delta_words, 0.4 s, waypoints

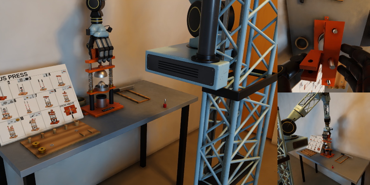R -213 331 1477, 1 100 -2, 71 -3 -70, 73, tips 0 -49 176, 30 47 178, 0 47 178, -30 47 178. Base. Camera 629, 0 34 94, 100 -1 0

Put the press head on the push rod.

R right 0 open 11t500495500i500506500m500506500r500505500
